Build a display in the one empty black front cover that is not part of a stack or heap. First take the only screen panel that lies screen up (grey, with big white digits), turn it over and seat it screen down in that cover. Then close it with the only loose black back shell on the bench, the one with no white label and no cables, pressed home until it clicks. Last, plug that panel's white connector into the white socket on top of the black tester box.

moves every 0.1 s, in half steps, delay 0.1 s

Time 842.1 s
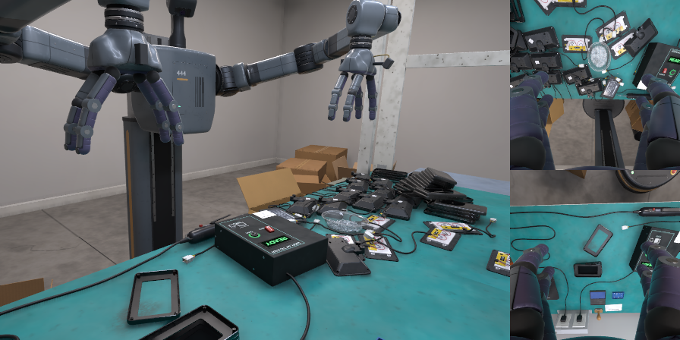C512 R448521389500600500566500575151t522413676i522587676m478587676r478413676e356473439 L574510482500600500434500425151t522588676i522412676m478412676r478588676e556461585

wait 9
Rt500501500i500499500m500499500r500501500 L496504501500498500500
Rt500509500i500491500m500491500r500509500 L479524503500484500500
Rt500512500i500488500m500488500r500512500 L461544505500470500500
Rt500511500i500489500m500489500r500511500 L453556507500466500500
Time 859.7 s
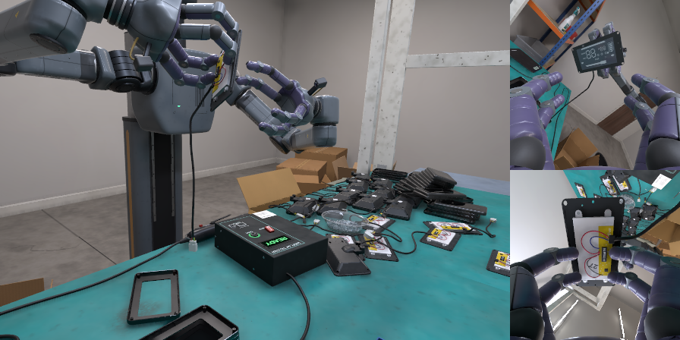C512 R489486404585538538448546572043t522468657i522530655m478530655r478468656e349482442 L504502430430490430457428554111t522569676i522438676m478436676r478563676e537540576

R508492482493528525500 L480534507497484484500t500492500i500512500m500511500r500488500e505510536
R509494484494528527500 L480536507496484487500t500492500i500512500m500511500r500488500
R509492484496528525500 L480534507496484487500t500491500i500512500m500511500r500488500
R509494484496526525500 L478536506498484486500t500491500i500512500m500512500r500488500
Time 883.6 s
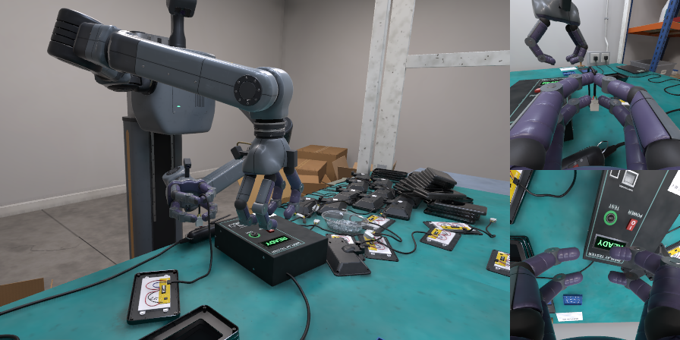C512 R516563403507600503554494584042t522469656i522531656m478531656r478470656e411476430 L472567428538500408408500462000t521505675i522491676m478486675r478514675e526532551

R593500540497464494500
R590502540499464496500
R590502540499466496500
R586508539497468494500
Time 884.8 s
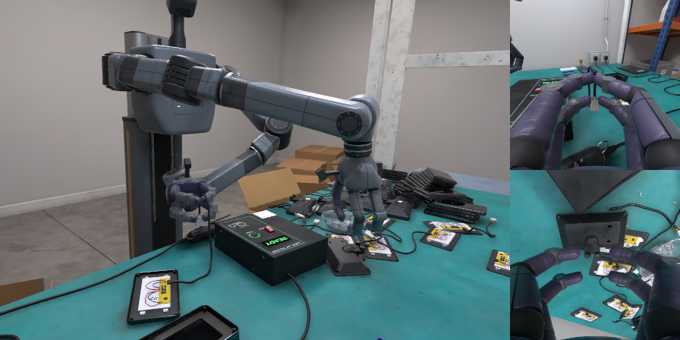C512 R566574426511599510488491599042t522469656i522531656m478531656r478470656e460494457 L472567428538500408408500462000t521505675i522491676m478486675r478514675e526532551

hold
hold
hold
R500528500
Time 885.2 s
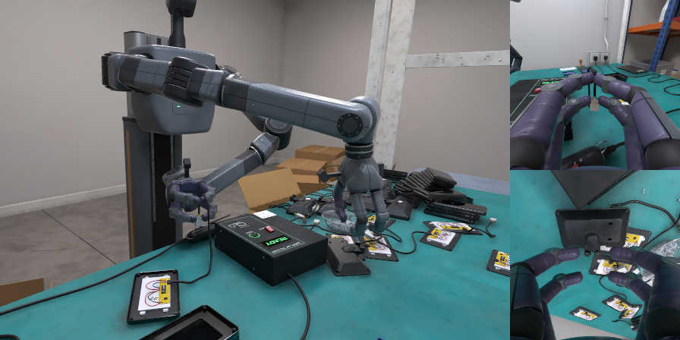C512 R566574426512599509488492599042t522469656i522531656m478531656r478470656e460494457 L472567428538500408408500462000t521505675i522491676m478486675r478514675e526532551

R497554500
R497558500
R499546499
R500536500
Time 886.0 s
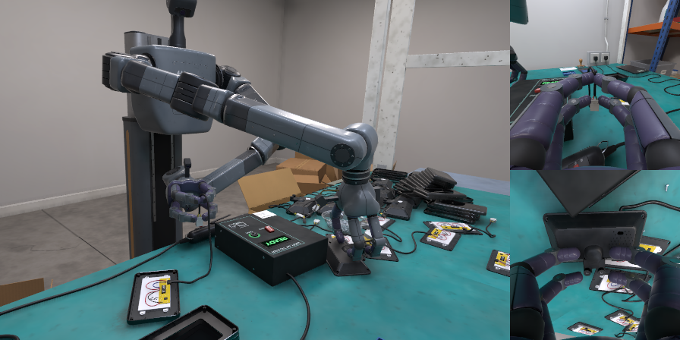C512 R566588426512599509488492599042t522469656i522530655m478531656r478470656e464502463 L472566428538500408408500462000t521505675i522491676m478486675r478514675e526532551

Rt500505500i500496501m500495500r500505500
R500504500
Ri500496501m500495500r500505500
Rt500499501i500495501m500495500r500505500
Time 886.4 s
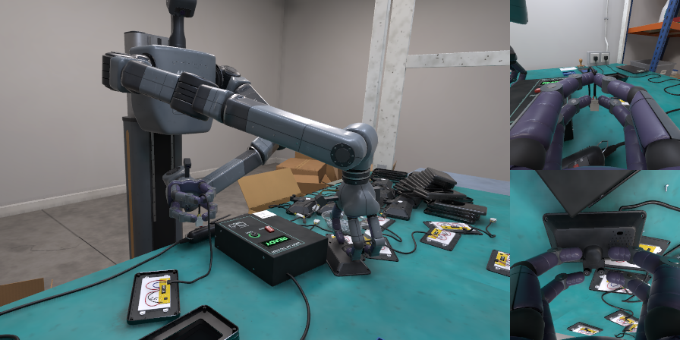C512 R566588426512599509488492599035t522473656i522528655m478527656r478474656e464502463 L472566429538500408408500462000t521505675i522491676m478486675r478514675e526532551

Rt500497500m500495500r500505500
Ri500495500m500495500r500500499
Ri500495501m500495500r500499500
Rm500500499
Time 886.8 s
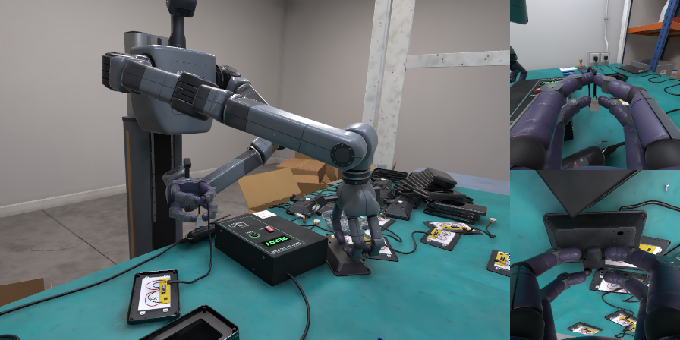C512 R566588426512599509488492599033t522471655i522524655m478522656r478475656e464502463 L472567428538500408408500462000t521505675i522491676m478486675r478514675e526532551

Ri500495501m500501500
Rt500504500i500498499m500496498r500504498
Rt500508498i500493496m500491496r500509496
Rt500510497i500489494m500486494r500514494
Rt500509497i500488494m500486494r500514494
Rt500508497
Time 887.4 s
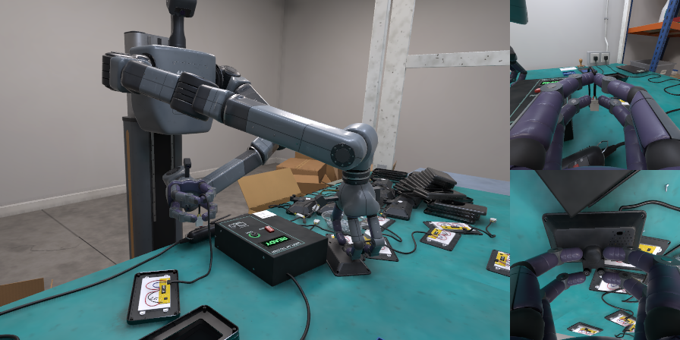C512 R566588426512599509488492599028t522474655i522522655m478520656r478475656e464502463 L472566429538500408408500462000t521505675i522491676m478486675r478514675e526532551

Rm500486493
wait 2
R499482499
R500460500
R504434499
R506422500
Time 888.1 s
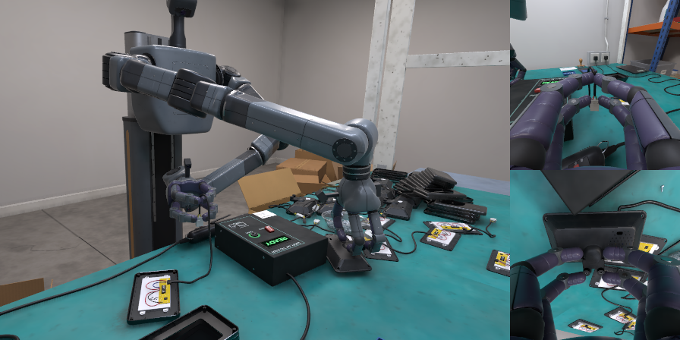C512 R566584425512599509488493599028t522474655i522521655m478520656r478475656e462500460 L472567428538500408408500462000t521505675i522491676m478486675r478514675e526532551

R503418497
R493426495500498500500
R477440486
R457454476
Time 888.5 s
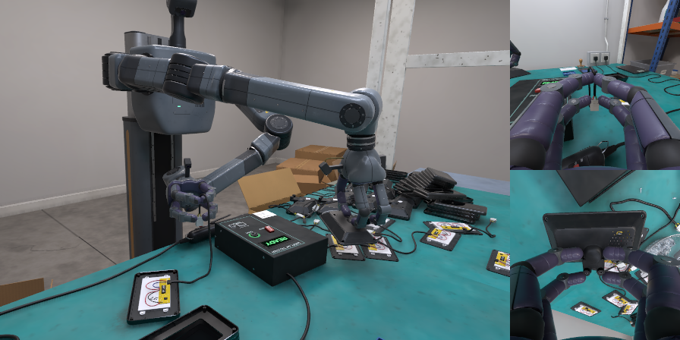C512 R567568425512599508488493599028t522474656i522521655m478520656r478475656e459491456 L472566429538500408408500462000t521505675i522491676m478486675r478514675e526532551

R438468467499498501500
R423480459499496501500e425468444
R413492451500496503500e419474449
R407500447500496503500
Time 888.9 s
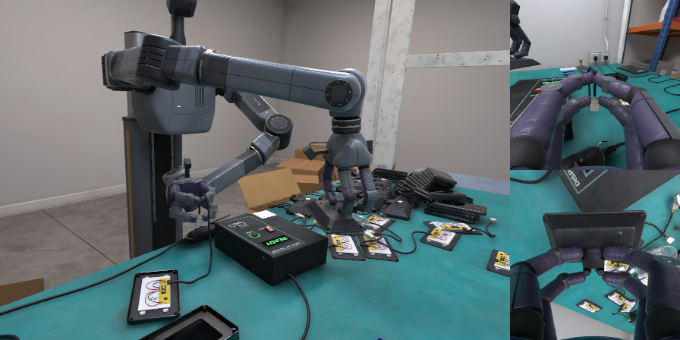C512 R554560418512599507486495599028t522474656i522521655m478520656r478475656e445483443 L472567428538500408408500462000t521505675i522491676m478486675r478514675e526532551

R407504444500496503500
R407504444499496501500
R405506445499496501500
R407504447498496504500
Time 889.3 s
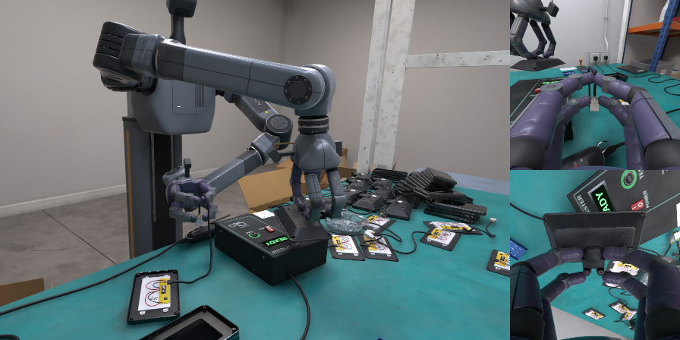C512 R534561406511599506484496599028t522474656i522521655m478520656r478475656e427480434 L472567428538500408408500462000t521505675i522491676m478486675r478514675e526532551

R406506450498496504500
R405508457499496501500
R400512463499496501500
R397512469497496503500e414494494
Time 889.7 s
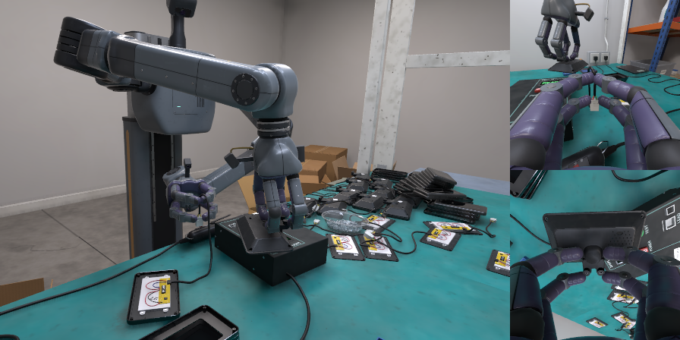C512 R513562395510599504481498598028t522474656i522521655m478520656r478475656e409480429 L472567428538500408408500462000t521505675i522491676m478486675r478514675e526532551

R399516475e418494498
R405518481500498503500
R413526484500496503500
R424532487
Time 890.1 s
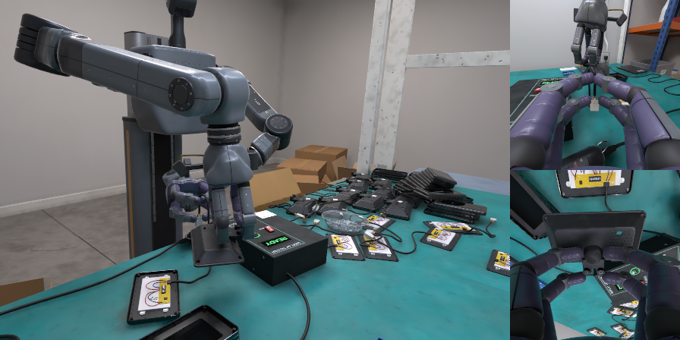C512 R491566389509600503478499598028t522474656i522521655m478520656r478475656e390479429 L472567428538500408408500462000t521505675i522491676m478486675r478514675e526532551

R437542492499498501500
R451542496
R472528498
R492508500501500501500
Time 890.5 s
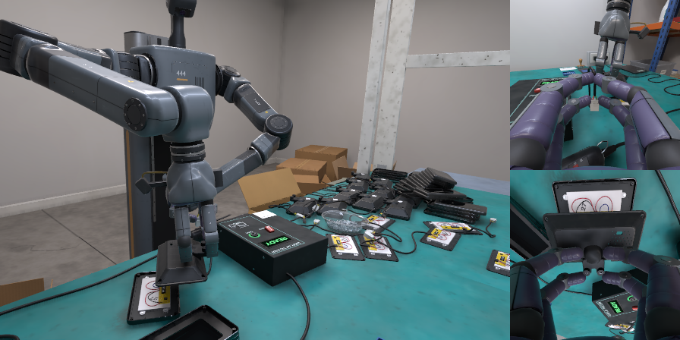C512 R477574387509600502477500597028t522474656i522521655m478520656r478475656e379482430 L472567428538500408408500462000t521505675i522491676m478486675r478514675e526532551

hold
R503498500
hold
R496502498
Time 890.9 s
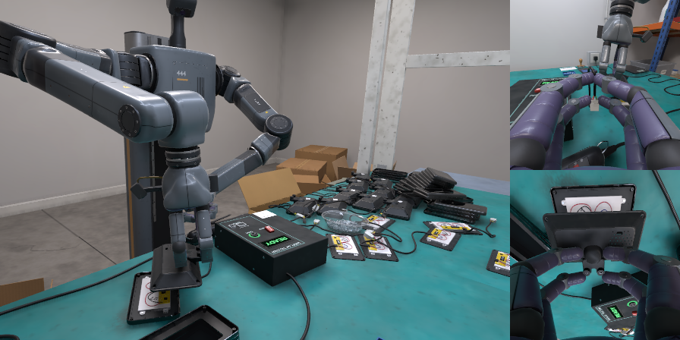C512 R476575386508600503477499597028t522474656i522521655m478520656r478475656e378483430 L472567428538500408408500462000t521505675i522491676m478486675r478514675e526532551

R476512494499500501500
R458524492
R458532492
R469534495
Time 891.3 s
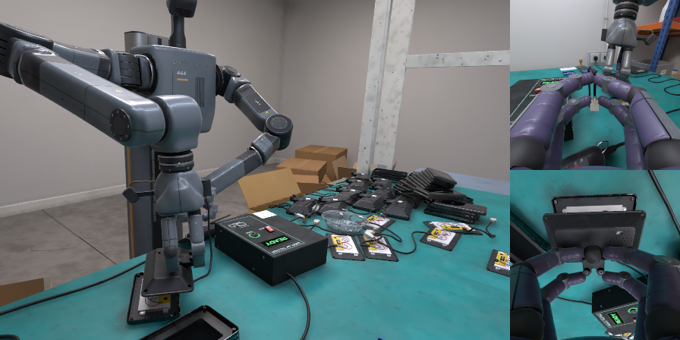C512 R471578385508600502477500597028t522474656i522521655m478520656r478475656e375484431 L472567428538500408408500462000t521505675i522491676m478486675r478514675e526532551

R485530498
R497524500499500501500
R500514500
hold
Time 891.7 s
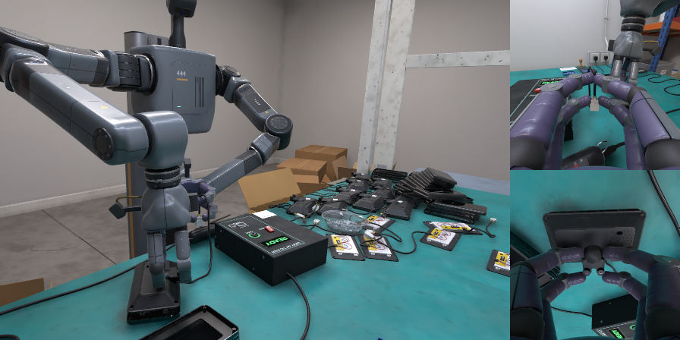C512 R467585384507600502477500597028t522474656i522521655m478520656r478475656e374485431 L472567428538500408408500462000t521505675i522491676m478486675r478514675e526532551

hold
hold
R500500500
R499502501
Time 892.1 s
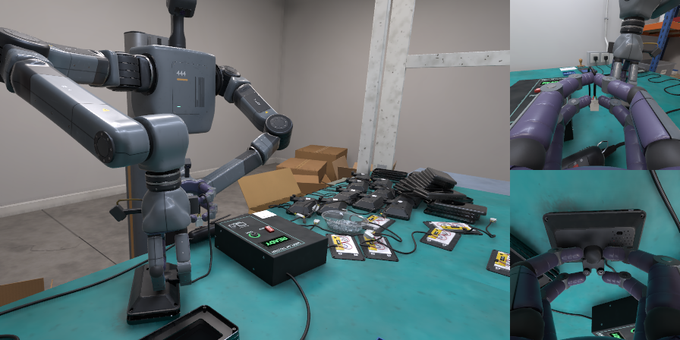C512 R467585384507600502477500597028t522474656i522521655m478520656r478475656e374486431 L472567428538500408408500462000t521505675i522491676m478486675r478514675e526532551

R499504501
R499506501
R500508500
R500508500
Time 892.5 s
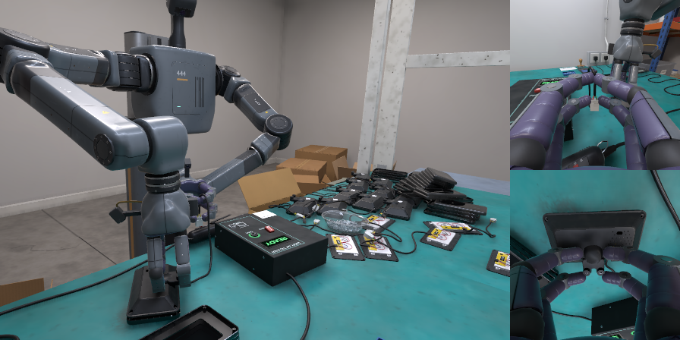C512 R467587384507600502477500597028t522474656i522521655m478520656r478475656e374486431 L472567428538500408408500462000t521505675i522491676m478486675r478514675e526532551

hold
hold
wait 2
R500512500
R500522500
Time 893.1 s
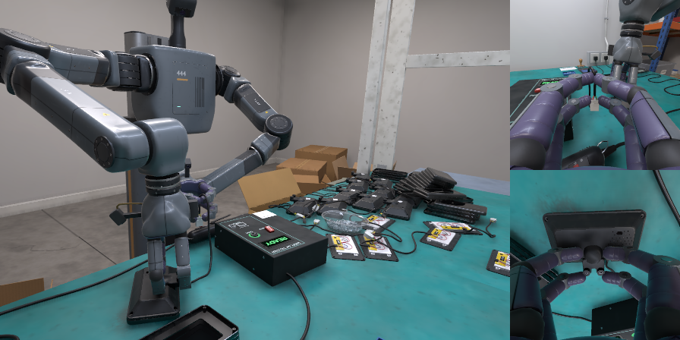C512 R467587384507600501477500597028t522474656i522521655m478520656r478475656e374486431 L472567428538500408408500462000t521505675i522491676m478486675r478514675e526532551

R499530501
R497536500t500508496i500489496
R497538500t500508497i500488495
hold
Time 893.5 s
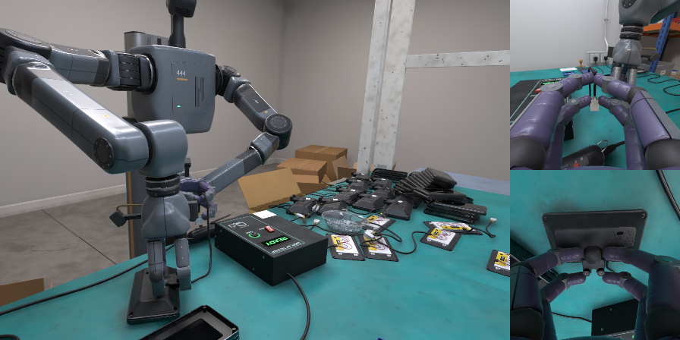C512 R467588384508600501477501597029t522474654i522522654m478521654r478475655e375487431 L472566429538500408408500462000t521505675i522491676m478486675r478514675e526532551

hold
R497516500
R499498501e497492500
R501488501
R505482503
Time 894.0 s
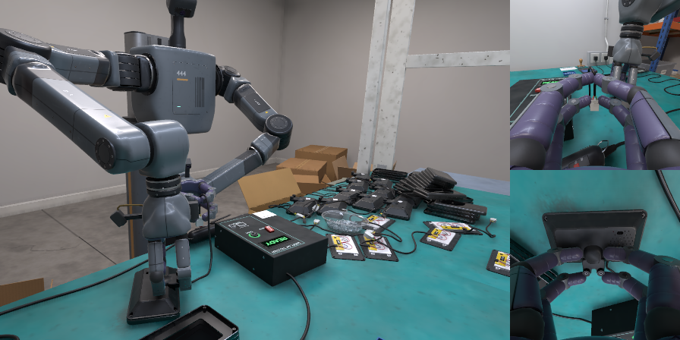C512 R467588384507600501476500597029t522474655i522522654m478519655r478476655e375486431 L472567428538500408408500462000t521505675i522491676m478486675r478514675e526532551

R507482502t500506498i500491497m500493497r500507497
Ri500491496m500499500r500502499
Ri500490495m500504503r500497502
R500500500t500510496i500486494m500499502r500501501
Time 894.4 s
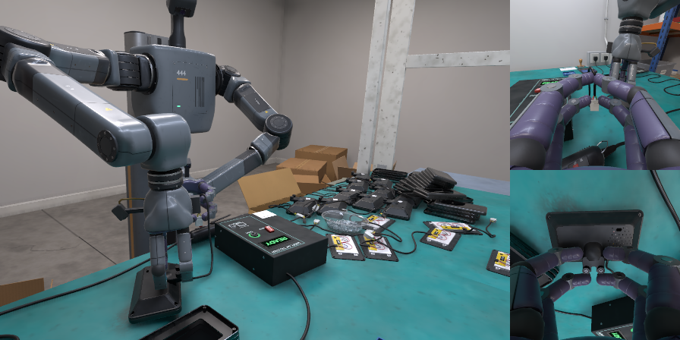C512 R468585385507600501477500597028t522474656i522521655m478511651r478484652e375485431 L472566429538500408408500462000t521505675i522491676m478486675r478514675e526532551

hold
R499500501t500511496i500485493m500496500r500504500 L503496503
R500508500t500511494i500484491 L511488503500496500500
R500514500t500508496i500488494m500498499 L521478503499494499500
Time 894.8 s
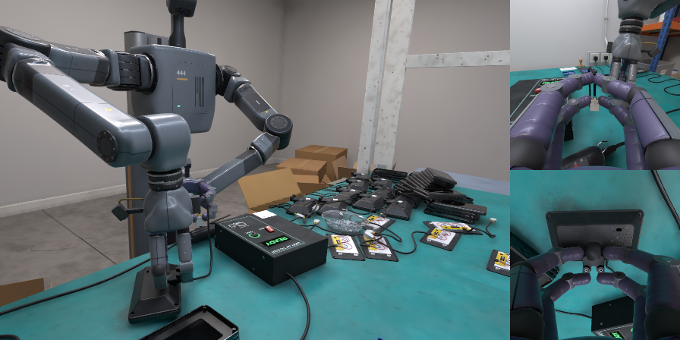C512 R468585385507600501477500597028t522475656i522521656m478511654r478484654e375485431 L472566429538500408408500462000t521505675i522491676m478486675r478514675e526532551

R497514500t500503498i500495498m500500499r500500499 L528476504499492499500
Rt500499500i500501500m500502500r500498500 L532480506499488499500
Rt500497500i500502500m500504500r500495500 L536488508499486499500
Rt500496500i500504500m500505501r500494501 L542496508499484499500
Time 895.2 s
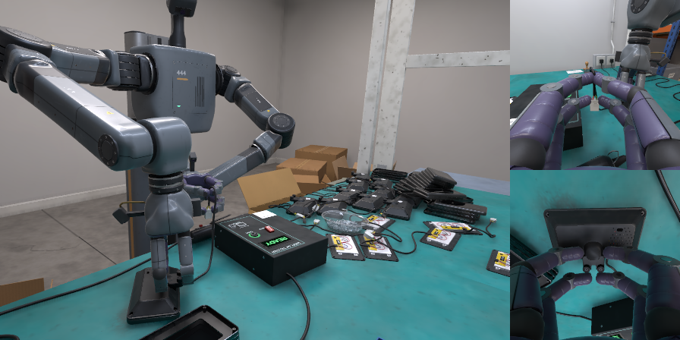C512 R468587385507600501477500597028t523474656i522522656m478510653r478485653e375486431 L478561430544499410410501456000t521505675i522491676m478486675r478514675e528531552

R497504500t500495500i500505500m500506501r500493501 L545498508499484499500
R497496500t500495500i500507500m500518502r500487502 L545500508499484499500
R499464501t500499500i500505500m500521503r500488502 L541502506499486499500
R500426500m500518502r500492502 L536504508499486499500
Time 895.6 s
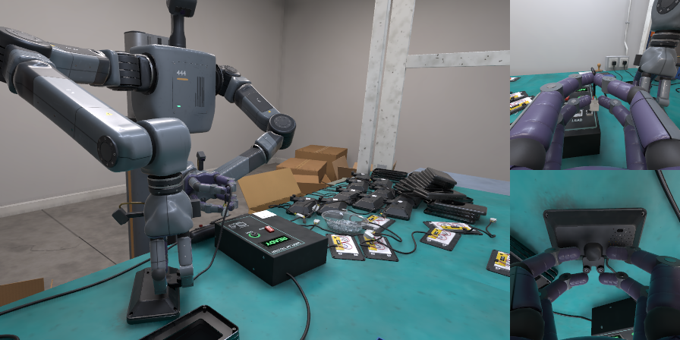C512 R468587385507600502477500597038t523469656i522527656m478517653r478478654e375486431 L488561432554498416416501446000t521505675i522491676m478486675r478514675e529532554

R501406501m500505501r500497501 L532504509499488499500
R501412501m500498501r500500501 L529506509499488499500
R501446501t500501500 L518504502
hold
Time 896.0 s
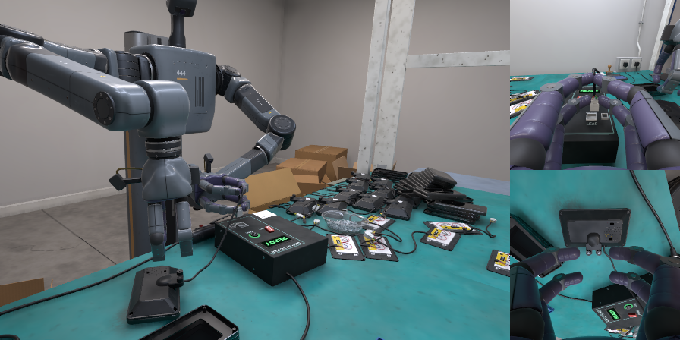C512 R467570385508600501477501597041t523469656i522530656m478532656r478470656e371482432 L495562434561497421421502439000t521505675i522491676m478486675r478514675e529533555

Rm500499500 L501500499
hold
hold
L500506503
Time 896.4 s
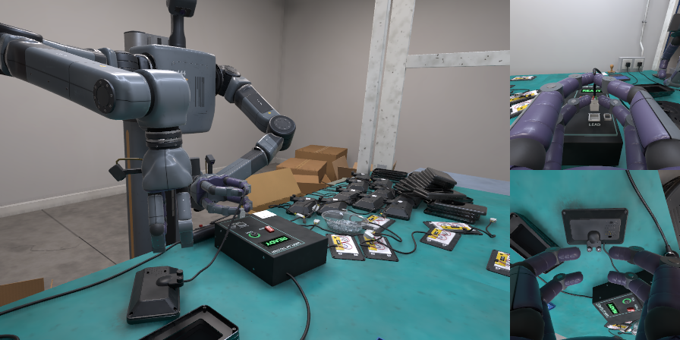C512 R468568384507600502477500597040t523470656i522530656m478530656r478470656e371482432 L496562433562497422422502438000t521505675i522491676m478486675r478514675e529533555

L500514503
L500518500
L500516500499502501500
L500510503
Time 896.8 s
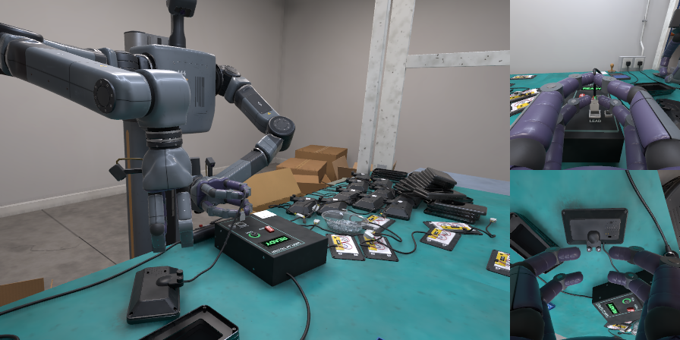C512 R468568385507600502477500597040t523470656i522530656m478530656r478470656e371482432 L496565434562497422422502438000t521505675i522491676m478486675r478514675e528534555

L500504503500500500500
hold
hold
hold
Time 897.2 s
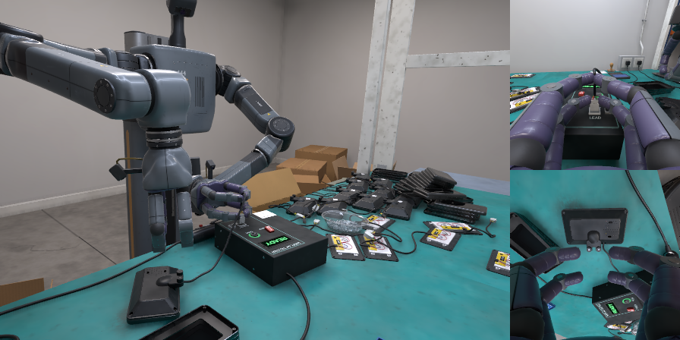C512 R468567385507600502477500597040t523470656i522530656m478530656r478470656e371482432 L496566434562497421421501438000t521505675i522491676m478486675r478514675e528534556

L501500499
L501502499
L500506500
L500510500
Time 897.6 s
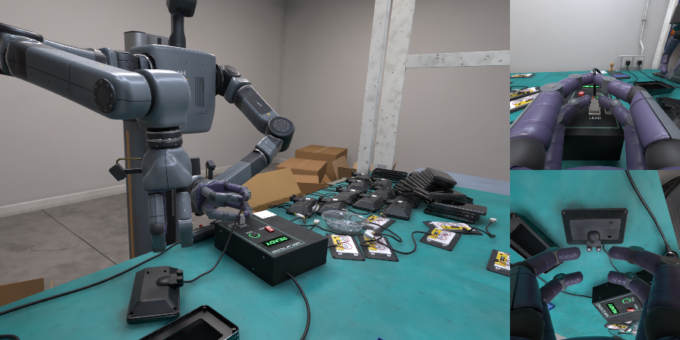C512 R468567385507600502477500597040t523470656i522530656m478530656r478470656e371482432 L496566434562497421421501438000t521505675i522491676m478486675r478514675e528534556

L500510500
L500512500
hold
hold
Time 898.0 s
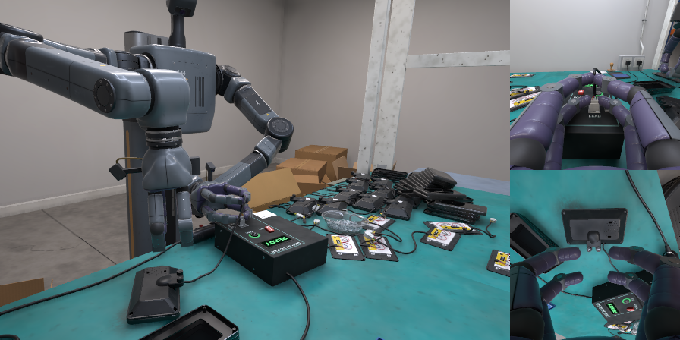C512 R467567385507600501477500597040t523470656i522530656m478530656r478470656e371482432 L496567433562496421421501438000t521505675i522491676m478486675r478514675e527535555

L500504503
L500500503
hold
L499502501
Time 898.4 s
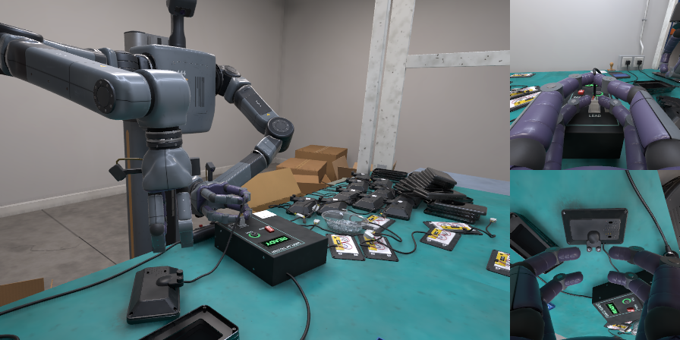C512 R468568385507600502477500597040t523470656i522530656m478530656r478470656e371482432 L496567434562496421421501438000t521505675i522491676m478486675r478514675e528535556

L500506503
L500510503e502496496
Re500494500 Le502496496
hold
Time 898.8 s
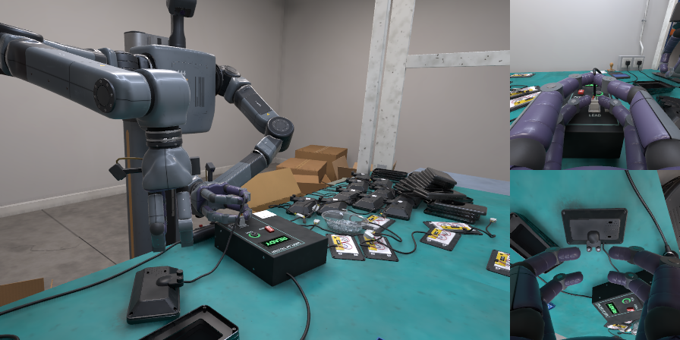C512 R467567385507600501477500597040t523470656i522530656m478530656r478470656e371482432 L496568434562496421421501438000t521505675i522491676m478486675r478514675e528534555

hold
R501500499
hold
L500512500
L500516500504500502500
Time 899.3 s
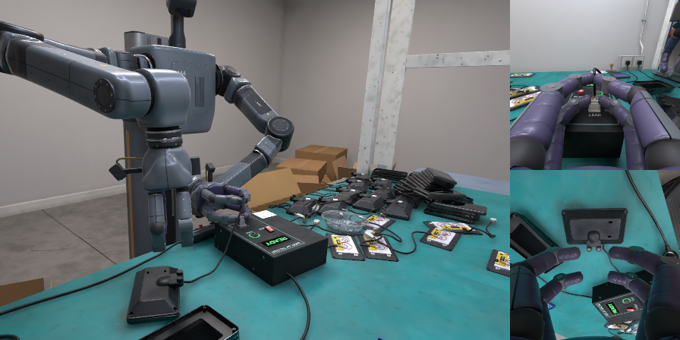C512 R468567385507600501477500597040t523470656i522530656m478530656r478470656e371481432 L496568434562496421421501438000t521505675i522491676m478486675r478514675e528534555

L500520500505500503500
L501522501505500503500
hold
hold
